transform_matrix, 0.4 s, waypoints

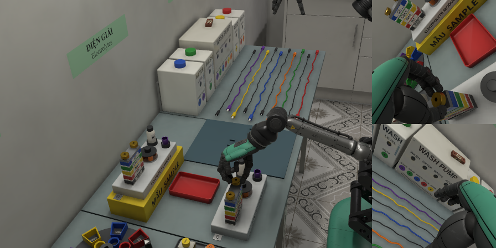R 518 -297 339, 0 0 -100, 100 0 0, 96, tips 15 -12 123, 21 106 124, 4 106 125, -13 107 122, -28 104 102. L 522 581 154, -2 23 -97, -100 -8 0, 20, tips 15 -27 125, 24 -61 126, 6 -62 126, -10 -42 58, -22 -41 53. Base. Camera 292 1412 929, 34 -76 -56, -93 -35 -8
right matrix: 0.000 1.000 -0.001 0.518 1.000 0.000 0.000 -0.297 0.000 -0.001 -1.000 0.339; gripper: 0.096; thumb: 0.015 -0.012 0.123; index: 0.021 0.106 0.124; middle: 0.004 0.106 0.125; ring: -0.013 0.107 0.122; little: -0.028 0.104 0.102
left matrix: 0.074 -0.997 -0.017 0.522 -0.970 -0.076 0.232 0.581 -0.233 -0.001 -0.973 0.154; gripper: 0.020; thumb: 0.015 -0.027 0.125; index: 0.024 -0.061 0.126; middle: 0.006 -0.062 0.126; ring: -0.010 -0.042 0.058; little: -0.022 -0.041 0.053
base: 0.000 0.000 0.000

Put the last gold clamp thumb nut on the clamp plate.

right matrix: 0.001 1.000 -0.001 0.518 1.000 -0.001 0.000 -0.297 0.000 -0.001 -1.000 0.339
left matrix: -0.019 -1.000 0.010 0.523 -0.973 0.021 0.228 0.581 -0.228 -0.005 -0.974 0.153; gripper: 0.005; thumb: 0.014 -0.030 0.124; index: 0.024 -0.060 0.125; middle: 0.006 -0.060 0.125; ring: -0.010 -0.040 0.063; little: -0.021 -0.039 0.056
